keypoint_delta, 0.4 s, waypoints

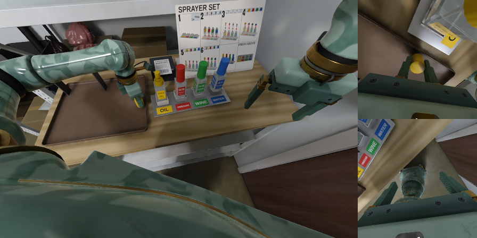R 244 256 177, 0 100 -1, 95 0 -31, 110. L -176 417 332, 1 100 -1, 48 -1 -88, 32. Base. Head 18 60. Camera 457, 0 87 50, 100 0 0

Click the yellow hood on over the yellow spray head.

R500500499501500502501500502 L508425502489501533512500472 B500500500
